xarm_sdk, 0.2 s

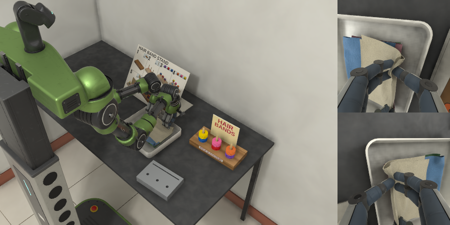R 591 -99 829, -35 0 -94, -94 0 35, 0, tips 0 -7 143, 12 8 145, -12 8 145. L 591 24 828, -35 0 -94, 94 0 -35, 0, tips 0 5 142, 12 -8 145, -12 -9 145. Base. Camera -411 -1019 2214, 54 49 -69, 67 -74 0
right.set_servo_cartesian([590.7, -98.6, 828.9, 159.5, 0.0, -90.3])
right.set_gripper_position(0)
right.move_thumb(0.0, -7.4, 142.8)
right.move_index(11.5, 8.3, 145.0)
right.move_middle(-11.5, 7.6, 145.1)
left.set_servo_cartesian([591.4, 23.7, 828.3, -159.5, 0.1, 89.9])
left.set_gripper_position(0)
left.move_thumb(0.0, 4.6, 142.0)
left.move_index(11.5, -8.1, 145.1)
left.move_middle(-11.5, -8.5, 144.9)
base.move(0.0, 0.0, 0.0)

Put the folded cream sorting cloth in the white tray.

right.set_servo_cartesian([592.1, -98.8, 835.9, 162.3, -0.2, -90.3])
right.set_gripper_position(112)
right.move_thumb(0.0, -18.4, 145.8)
right.move_index(11.5, 16.3, 147.0)
right.move_middle(-11.5, 16.6, 147.1)
left.set_servo_cartesian([592.1, 24.2, 835.4, -162.0, -0.2, 89.9])
left.set_gripper_position(66)
left.move_thumb(0.0, 16.6, 145.0)
left.move_index(11.5, -15.1, 146.1)
left.move_middle(-11.5, -15.5, 145.9)
base.move(0.0, 0.2, 0.0)
